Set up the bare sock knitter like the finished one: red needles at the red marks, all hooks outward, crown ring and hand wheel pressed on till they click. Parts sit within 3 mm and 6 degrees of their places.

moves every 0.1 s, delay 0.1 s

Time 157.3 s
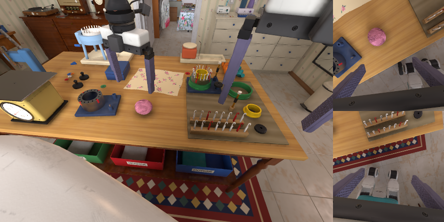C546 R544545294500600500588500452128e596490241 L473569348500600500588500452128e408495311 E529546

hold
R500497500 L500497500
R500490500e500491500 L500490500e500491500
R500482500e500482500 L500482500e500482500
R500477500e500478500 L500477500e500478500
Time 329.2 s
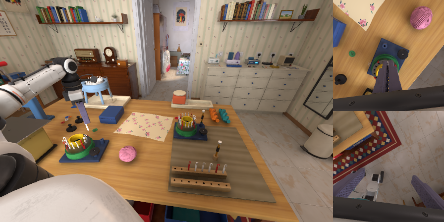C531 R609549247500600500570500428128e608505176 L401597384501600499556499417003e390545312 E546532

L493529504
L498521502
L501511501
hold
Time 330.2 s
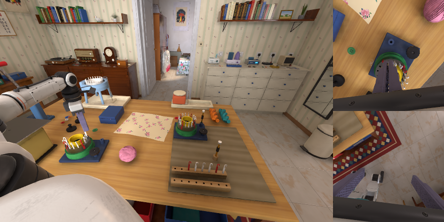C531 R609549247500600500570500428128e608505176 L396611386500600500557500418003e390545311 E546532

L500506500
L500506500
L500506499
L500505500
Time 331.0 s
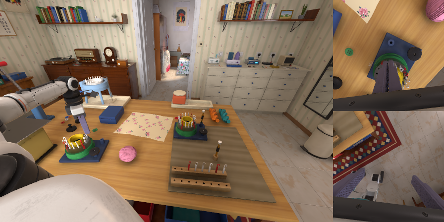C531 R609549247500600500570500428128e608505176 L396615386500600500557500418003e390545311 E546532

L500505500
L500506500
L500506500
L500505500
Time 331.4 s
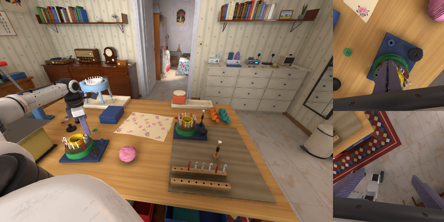C531 R609549247500600500570500428128e608505176 L396618386500600500557500418003e390545311 E546532

L500505500
L500506500
L500506500
L500505500
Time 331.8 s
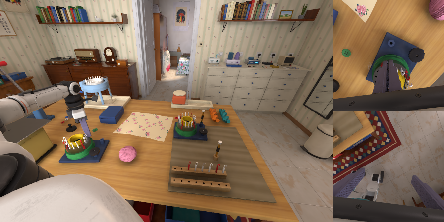C531 R609549247500600500570500428128e608505176 L396620386500600500557500418003e390545311 E546532

hold
hold
hold
hold
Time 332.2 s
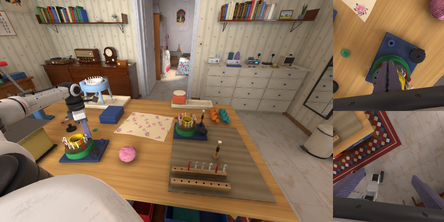C531 R609549247500600500570500428128e608505176 L396622386500600500557500418003e390545311 E546532

L500500500500500500510
L500500500500500500505
L500497500
L500491500
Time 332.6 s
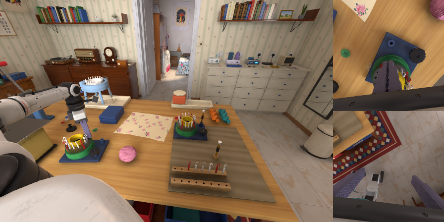C531 R609549247500600500570500428128e608505176 L396622386500600500557500418003e390545311 E546532

L500483500
L500475500
L504472499e500502500
L513475495
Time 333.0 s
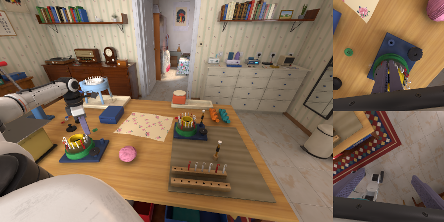C531 R609549247500600500570500428128e608505176 L396615386500600500557500418006e390545311 E546532

L526479491500501500516
L541484487500504500500
L552488484500507500500
L558491482499509500500
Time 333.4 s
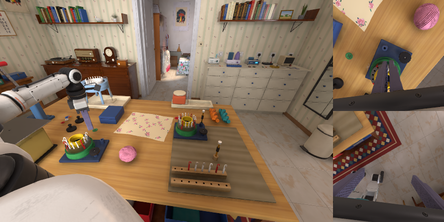C531 R609549247500600500570500428128e608505176 L407605382500600501555501416006e389545310 E546532

L560494481499510500500
L560496480499511499500e509500513
L560497480499511499500e511500516
L561498481500511499500
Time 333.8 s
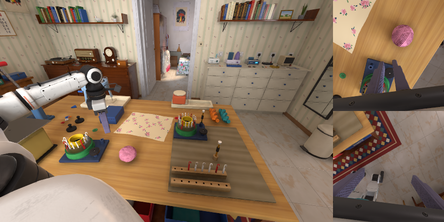C531 R609549247500600500570500428128e608505176 L433602374499600500542501409022e391545313 E546532

L561500481499511499500
L560500481499511499500
L560500481500511499500
L560501480500511499500
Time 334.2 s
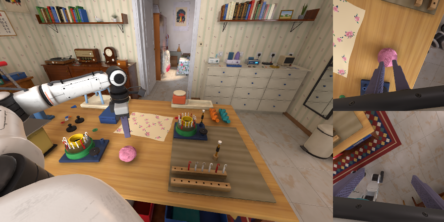C531 R609549247500600500570500428128e608505176 L459601366499600500526500403022e399542323 E546532

L560501481499511499500
L560502481499511499500e540490527
L560504481500511499500e545489526
L559506481500510499500
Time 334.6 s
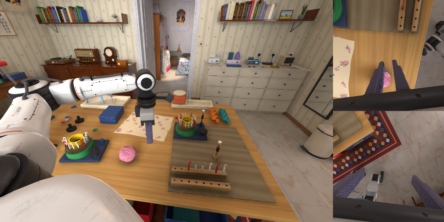C531 R609549247500600500570500428128e608505176 L486602357500600500510500400022e414538335 E546532

L559509481500510499500
L558512481500509499500
L554516483500508500500
L545521486500505499500e545501507
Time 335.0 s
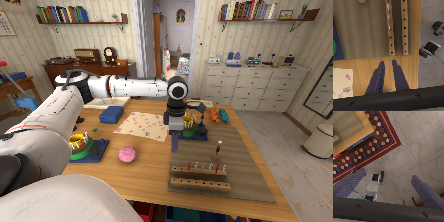C531 R609549247500600500570500428128e608505176 L512606348500600500495500400022e437536344 E546532

L533524490500502499500e533503503
Re500499500 L518521495e518507501
L507515498
L502508499
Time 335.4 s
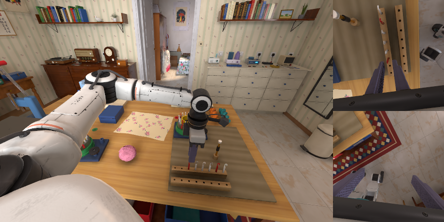C531 R609548247500600500570500428128e607505176 L527615344499600500490500401022e453537346 E546532

hold
hold
hold
hold
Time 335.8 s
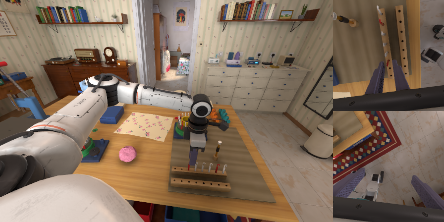C531 R609549247500600500570500428128e608505176 L527618343500600500490500401022e453539346 E546532

L500511500
L500522500
L500526500
L500523500
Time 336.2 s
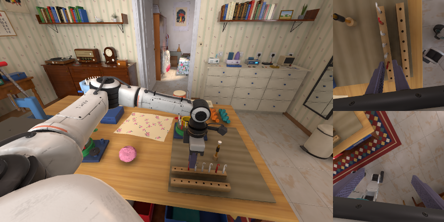C531 R609549247500600500570500428128e608505176 L527624343500600500490500401022e454541346 E546532

L500514500
hold
hold
L500499500500500500478
hold
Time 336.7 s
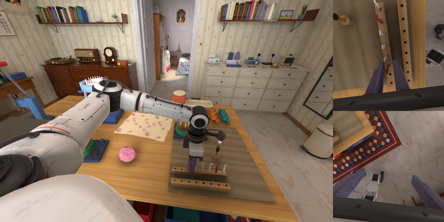C531 R609549247500600500570500428128e608505176 L527629343500600500490500401022e455544346 E546532

hold
hold
hold
hold
L500490500
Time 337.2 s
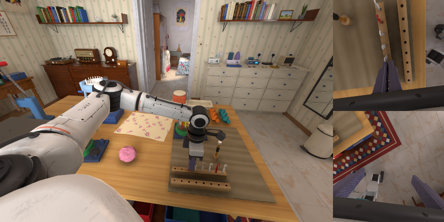C531 R609549247500600500570500428128e608505176 L527628343500600500490500401003e455544346 E546532

L499478500
L497467501
L491461503500499500500e489481499
L478459507500496500500e477483498
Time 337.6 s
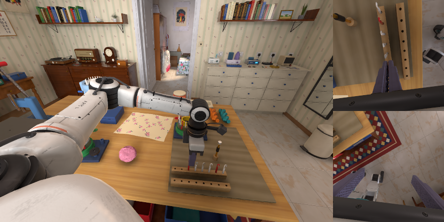C531 R609549247500600500570500428128e608505176 L527620344500600500490500401003e453541347 E546532

L464462512500493501500e463487495
L452470516499490501500
L445476519499487501500
L442480521500485500500
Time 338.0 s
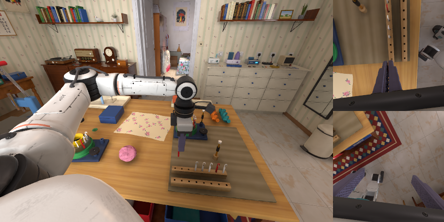C531 R609548247500600500570500428128e608505176 L512603348500600500500500400003e437534344 E546532

L439485521500484501500
L439489521500484501500
L439491521500484501500
L438493521500484501500
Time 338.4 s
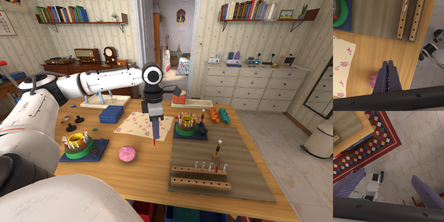C531 R609548247500600500570500428128e608505176 L486595357501600500523500403003e415537335 E546532

L437495521500484501500
L438496522500484501500
L438497522500484501500
L438497522500484501500
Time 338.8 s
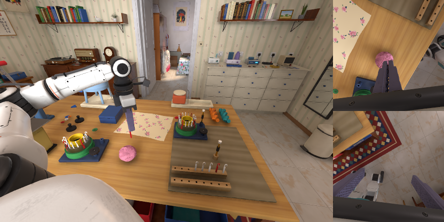C531 R609548247500600500570500428128e608505176 L459593367501600500546499411003e399541323 E546532

L438498521501485501500
L438499521501485501500
L439500522500484501500e494506490
L438501522500484501500
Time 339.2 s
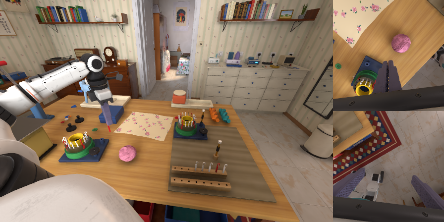C531 R609548247500600500570500428128e608505176 L431592376501600500566499425003e392544315 E546532

L439504522501485501500
L440510522501487501500
L445516520501490502500
L460526516501494502500
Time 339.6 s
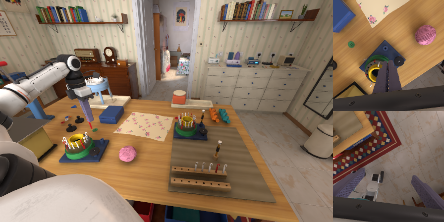C531 R609549247500600500570500428128e608505176 L404595385502600499581498442003e391545314 E546532

L476533510
L490530506
L498523502
L500512501
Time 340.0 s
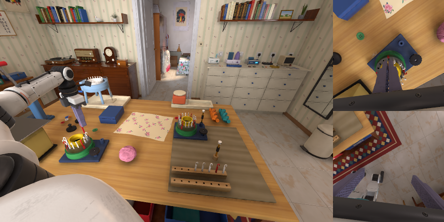C531 R609549247500600500570500428128e608505176 L392607389500600500584500446003e392544315 E546532

hold
L501500500
L501500500
hold
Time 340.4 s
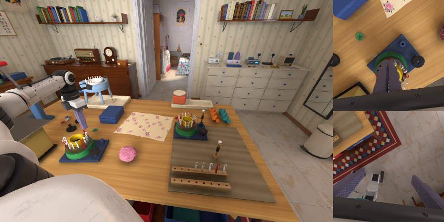C531 R609549247500600500570500428128e608505176 L392610389500600500584500446003e392544314 E546532

L501501500
L501502500
L501504500
L500505500
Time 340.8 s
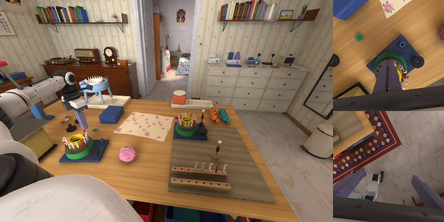C531 R609549247500600500570500428128e608505176 L392611389500600500584500446003e392544314 E546532

L500506500e501505501
L500506500e500504499
L500505500
L500505500
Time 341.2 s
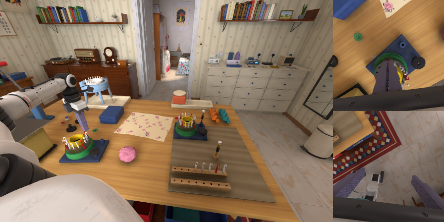C531 R609549248500600500570500428128e608505176 L392613389500600500584500446003e392546314 E546532

L500506500
L500506500
L500505500
L500505500
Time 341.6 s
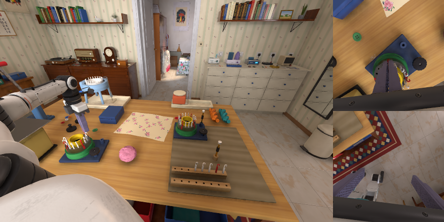C531 R609549247500600500570500428128e608505176 L392616389500600500584500446003e392546314 E546532

L500506500
L500506500
L500506500
L500505500
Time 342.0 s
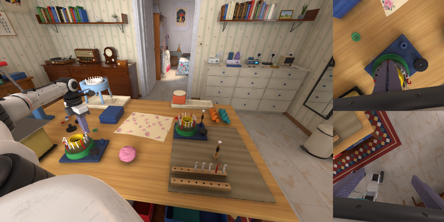C531 R609549247500600500570500428128e608505176 L392618389500600500584500446003e392546315 E546532

L500505500
L500506500
L500506500
L500504500
